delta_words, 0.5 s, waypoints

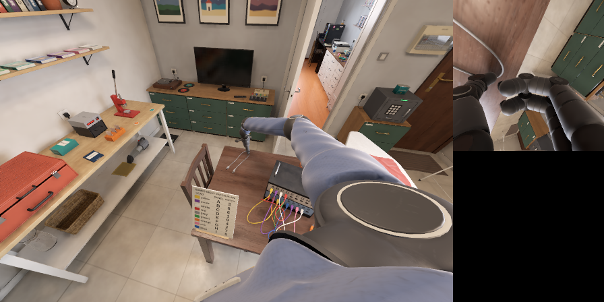R 174 933 1056, 17 87 46, -16 -44 88, 27, tips 0 -75 175, 15 -25 119, -15 -25 119. Base. Camera 1738, 0 69 72, 100 0 0

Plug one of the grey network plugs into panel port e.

R right 43 near 40 tipaway 0 close 1t500501500i500500500m500500500 B500500500
